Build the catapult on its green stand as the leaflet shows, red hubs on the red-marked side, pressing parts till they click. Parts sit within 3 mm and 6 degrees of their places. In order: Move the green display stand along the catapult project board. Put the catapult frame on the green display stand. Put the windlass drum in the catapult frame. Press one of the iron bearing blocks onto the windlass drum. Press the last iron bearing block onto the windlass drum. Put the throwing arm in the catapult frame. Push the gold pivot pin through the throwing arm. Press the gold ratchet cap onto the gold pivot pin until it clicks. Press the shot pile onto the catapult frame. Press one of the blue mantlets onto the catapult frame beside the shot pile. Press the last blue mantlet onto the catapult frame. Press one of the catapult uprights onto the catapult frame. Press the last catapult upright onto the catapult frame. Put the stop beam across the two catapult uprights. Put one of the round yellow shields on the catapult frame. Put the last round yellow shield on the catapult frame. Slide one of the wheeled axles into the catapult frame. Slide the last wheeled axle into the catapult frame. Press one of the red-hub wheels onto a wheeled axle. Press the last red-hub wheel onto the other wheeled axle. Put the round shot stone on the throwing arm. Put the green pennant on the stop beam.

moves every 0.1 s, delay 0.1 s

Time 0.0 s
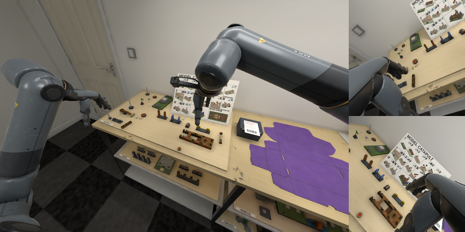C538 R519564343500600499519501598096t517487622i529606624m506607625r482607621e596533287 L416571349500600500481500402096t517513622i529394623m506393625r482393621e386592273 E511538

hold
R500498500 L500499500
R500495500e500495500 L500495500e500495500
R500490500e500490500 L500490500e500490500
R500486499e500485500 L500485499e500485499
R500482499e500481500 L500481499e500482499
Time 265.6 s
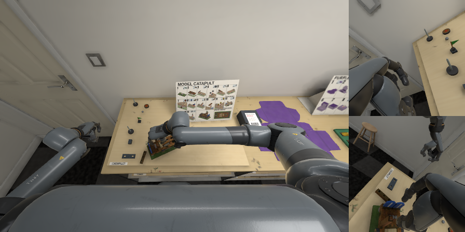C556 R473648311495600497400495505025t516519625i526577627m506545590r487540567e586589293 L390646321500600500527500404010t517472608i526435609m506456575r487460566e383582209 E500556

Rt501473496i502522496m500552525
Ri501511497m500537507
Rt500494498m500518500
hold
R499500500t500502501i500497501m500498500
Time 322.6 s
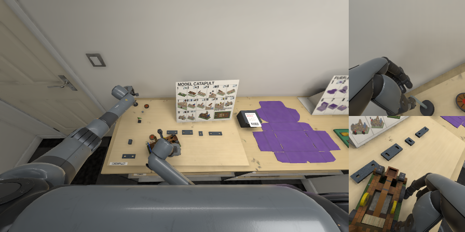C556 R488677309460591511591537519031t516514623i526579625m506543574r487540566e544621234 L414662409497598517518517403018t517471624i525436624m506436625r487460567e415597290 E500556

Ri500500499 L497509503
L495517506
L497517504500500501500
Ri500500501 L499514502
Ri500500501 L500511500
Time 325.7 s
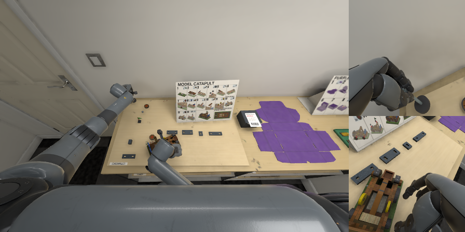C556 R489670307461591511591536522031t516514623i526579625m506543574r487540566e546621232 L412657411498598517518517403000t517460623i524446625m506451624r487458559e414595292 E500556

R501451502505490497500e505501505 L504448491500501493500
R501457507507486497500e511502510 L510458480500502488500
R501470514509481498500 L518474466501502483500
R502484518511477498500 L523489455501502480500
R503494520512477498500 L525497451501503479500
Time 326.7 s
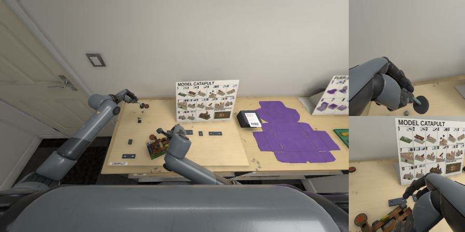C556 R491648323455588513551513585031t516514623i526579625m506543574r487540566e571619244 L435636373555581519519510402000t517460623i524446625m506451624r487458559e392602254 E500556

R502500521510478506500e534486514 L526503451501503478500e494498455
R496497518509481506500 L526502452501503478500e493492459
R487495513506487505500 L526503452501503478500e492488463
R481493508503493503500 L524504455501502480500e489484471
R481493503501497501500 L522503461501502482500e482477484
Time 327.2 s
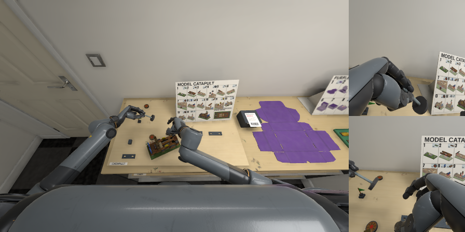C556 R487647332443582509519502598031t516514623i526579625m506543574r487540566e584613252 L450636346583553518517505402000t517460623i524446625m506451624r487458559e390600230 E500556

R486495500 L517502469501502485500e482478494
L513503477500501489500e495491491
L510501485500501494500e506503489
L505499494500501497500e506505493
Le502502498
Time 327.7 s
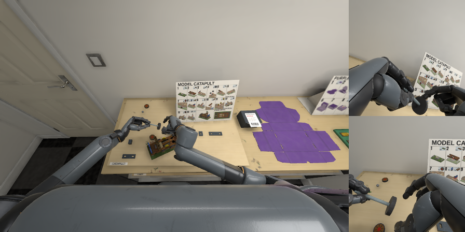C556 R483645332443582509518502598031t516514623i526579625m506543574r487540566e581614255 L459637333592534517516503401000t517460623i524446625m506451623r487458559e386594222 E500556

hold
L499501500
hold
R500500500
R498501501500500503500
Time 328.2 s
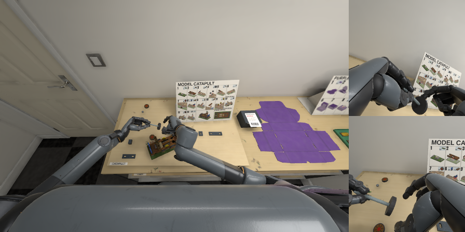C556 R483645332443582509518502598031t516514623i526579625m506543574r487540566e582614255 L459637333593534516516503401000t517460623i524446625m506451623r487458559e387595222 E500556

R494502502500500507500
R491502503499501509500
R489500502499501508500
R490499501500500505500
R492498501
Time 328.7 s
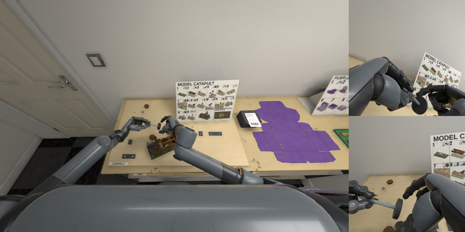C556 R478646333434574508518505598031t516514623i526579625m506543574r487540566e579615253 L459637333593534516516503401000t517460623i524446625m506451623r487458559e387595222 E500556

R494497500
hold
hold
Rt501503500i500497500
Rt500505500i499495500
hold
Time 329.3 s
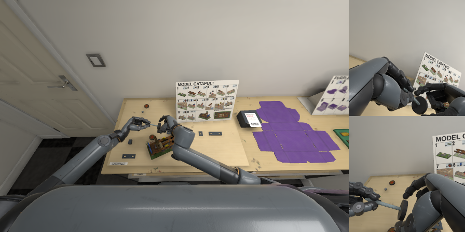C556 R476645333433574508518505598029t517515624i526578625m506543574r487540566e577616254 L458637333593534516516503401000t517460623i524446625m506451623r487458559e387595222 E500556

Rt500504500i500495500
Rt500504500i499494500
Ri499494500
Rt500502500i500497499
Rt501508499i500492498m500500498r500500499
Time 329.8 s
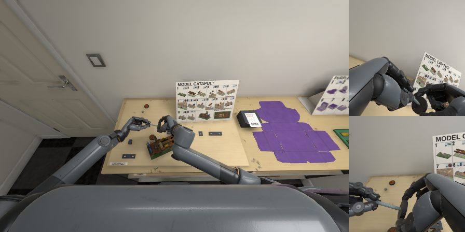C556 R476645333433574508518505598022t517519624i526572626m506543574r487540566e577616254 L458637333593534516516503401000t517460623i524446625m506451623r487458559e387595222 E500556

Rt501514497i499487496m500500497r500500497
Rt501516496i499486496m500500497
Rt502517497i499484496m500500497r500500497
Rt502516497m500500497r500500497 Lr500499499
Rm500500497 Lt500499499i500500499m500497500r500500501
Rm500500497r500500497 Lt500506500i501494500m500490501r500501505
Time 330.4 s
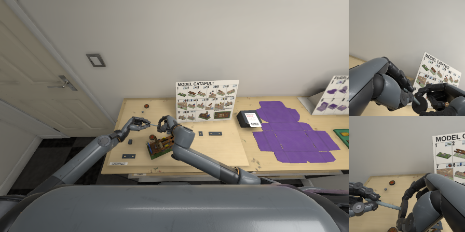C556 R476645333433574508518505598020t516521623i526571625m506544570r487540562e577616254 L459637333593534516516503401000t517460623i524446625m506451623r487458559e387595222 E500556

Lt500510500i501491500m500486501
Rm500500497r500501497 Lt500510501i501491500m500486501r500500506
Lm500492501r500501504
Li500498500m500497500
Rt504516497m500501498r500501499
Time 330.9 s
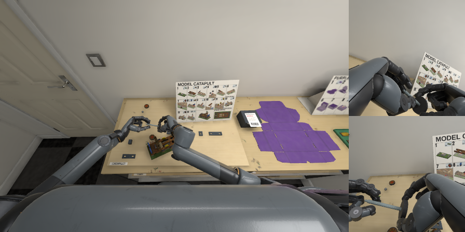C556 R476645333433574508518505598020t515521623i526571625m506544565r487541558e577616254 L458637333593534516516503401017t517470623i525436624m506436624r487459566e387595222 E500556

Lm500501500
hold
hold
R502502491498504499500 L491495500
R504505479496508497500 L481492500500502502500
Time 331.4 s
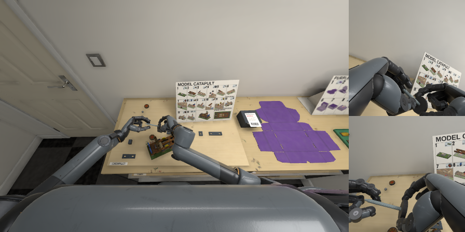C556 R476645333433574508518505598020t516521623i526571625m506545564r487542557e577616254 L458637333593534516516503401018t517471624i525436624m506436625r487460566e387595222 E500556

R506508467494511495500e493506474 L473494500500508508500
R507510459491514494500e491505469 L468497501499514513500
R508511454489516495500e487504463 L469500502499517516500
R509512452488518495500e485502460 L471503503500519518500
R509514452488518495500e484500461 L473505502502520519500
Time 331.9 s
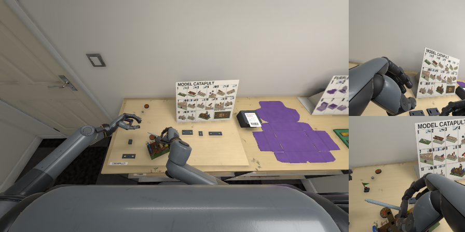C556 R480649315441580512540516590020t516521623i526571625m506545564r487542557e573619238 L444635333587549500498503400018t517471624i525436624m506436625r487460566e382589225 E500556

R508515453487518496500e482498463 L473504501504519519500
R504519462486519497500e477499470 L473505501505519519500
R498523472486519499500e472500479 L473505500506520518500
R494526480486519500500e470500484 L474505500507520517500
R493527484486519501500e470499488 L474506501508519517500
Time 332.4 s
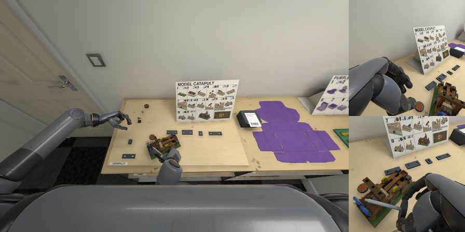C556 R483659293450586511569532565020t516521623i526571625m506545564r487542557e562618221 L428639332559577477461503408018t517471624i525436624m506436625r487460566e376582236 E500556

R494526486486519502500 L474506500509519517500
R494525486487518503500 L475506499511519516500
R495523487489515504500 L474505498512519514500
R496519489491513504500 L474506497513519513500
R496516494493511504500 L474506497514519513500
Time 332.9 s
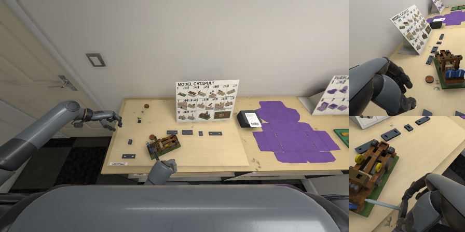C556 R480673285449586506583547529020t516521623i526571625m506545564r487542557e548617214 L412643332524595478430501429018t517471624i525436624m506436625r487460566e374578241 E500556

R496514497495508503500 L474507497514518511500
R497511501 L477506498513516509500
R497508504499501501500 L482504498511513507500
R499505504 L491502499506508504500
hold
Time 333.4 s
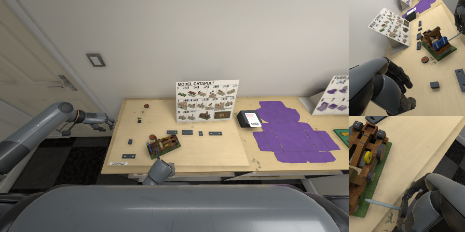C556 R478680284446584506584552514020t516521623i526571625m506545564r487542557e543616214 L398646331501600499411500455018t517471624i525436624m506436625r487460566e373576238 E500556

L500500500
hold
R500500500
R499499503
R498498505500499500500
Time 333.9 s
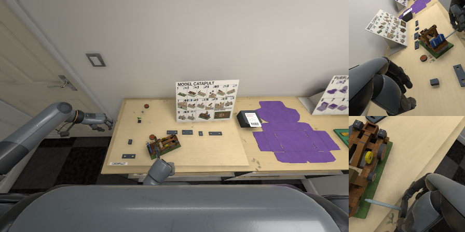C556 R478680284446584506584553514020t516521623i526571625m506545564r487542557e543616214 L398646331500600500410500457018t517471624i525436624m506436625r487460566e373576238 E500556

hold
hold
hold
R499500503e503503507
R498500505499500500500e504504512
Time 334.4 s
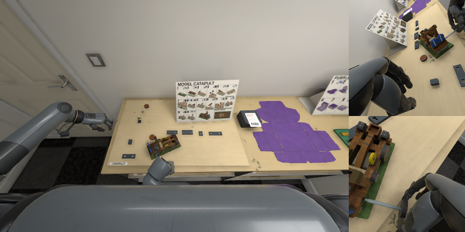C556 R477680286446584505584553515020t516521623i526571625m506545564r487542557e542616215 L398646331500600500410500457018t517471624i525436624m506436625r487460566e373576238 E500556

R498499505e504504511
R499499504e504503509
R500500502e503502505
R501500501
R500500501
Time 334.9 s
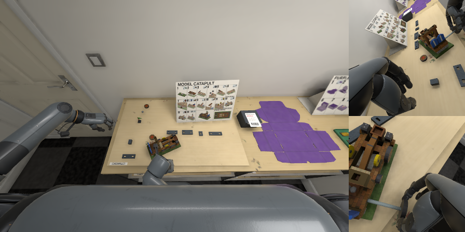C556 R476680288446584504584553514020t516521623i526571625m506545564r487542557e544618220 L398646331500600500410500457018t517471624i525436624m506436625r487460566e373576238 E500556

R500501501
R499501501
R499500501
R499499502t505516497r500501499
R499500503
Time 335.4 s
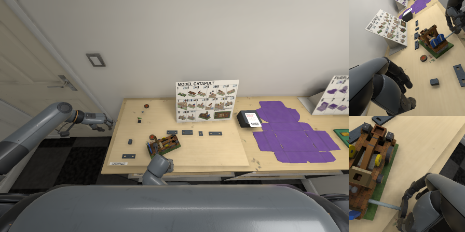C556 R476680288446584504584553514020t516521623i526571625m506545564r487542557e544618221 L398646331500600500410500457018t517471624i525436624m506436625r487460566e373576238 E500556

hold
hold
hold
R498500505e500502508
R496500510500499500500e501504515
R495500514e501504521
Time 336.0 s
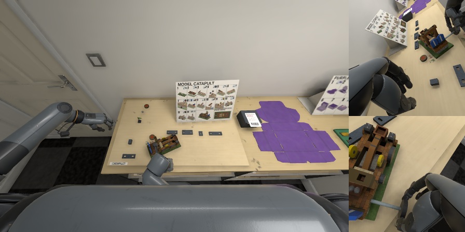C556 R475680290446584504584553514021t517521623i526571625m506545564r486543556e544619223 L398646331500600500410500457018t517471624i525436624m506436625r487460566e373576238 E500556

R494500515e502504523
R495500512e502503520
R497500509e502503516
R496499509e501502515
R496499510e500501515
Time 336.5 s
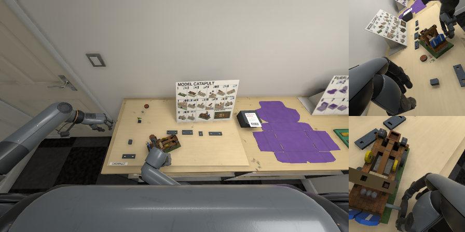C556 R472680296446584504584553515021t517520623i526571625m506545564r486543556e545621233 L398646331500600500410500457018t517471624i525436624m506436625r487460566e373576238 E500556

R497500508e500501513
R498500506t502516497e501501511
R499500503e501500507
hold
hold
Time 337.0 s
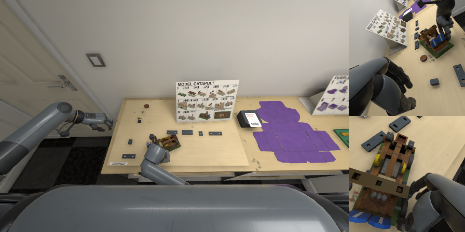C556 R471680300446584504584553515021t516521623i526571625m506545564r486543556e545621239 L398646331500600500410500457018t517471624i525436624m506436625r487460566e373576238 E500556

hold
Rt501508499i499492499
Rt500499500i500499500
Ri500501500
Rt500499500i500501500
